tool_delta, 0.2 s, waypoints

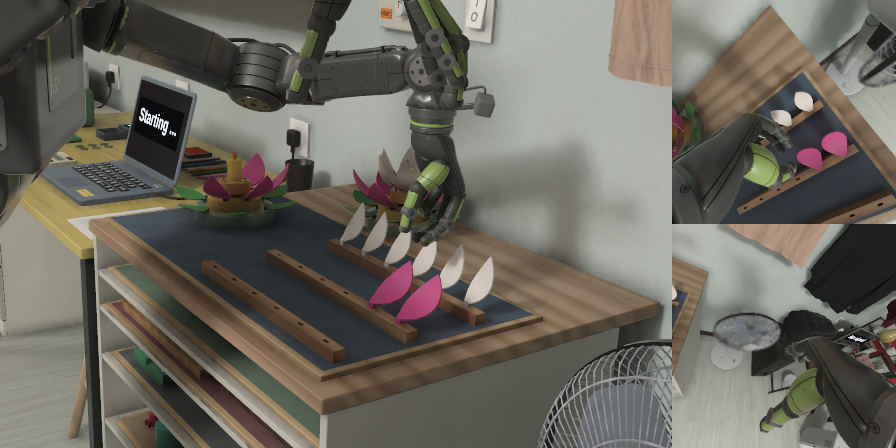R 33 107 710, 0 100 -1, 100 0 8, 96, tips 15 -12 123, 21 106 124, 4 106 125, -13 107 122, -28 104 102. L 124 370 1185, -48 82 -32, -67 -57 -47, 20, tips 15 -29 124, 24 -65 125, 6 -64 125, -10 -40 66, -22 -39 59. Base. Camera 493, 1 29 96, 100 -4 0

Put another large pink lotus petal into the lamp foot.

R500500500500501500500 L512496508500500501499t499501499i501500500m500500500r500500500l500500500 B501500500
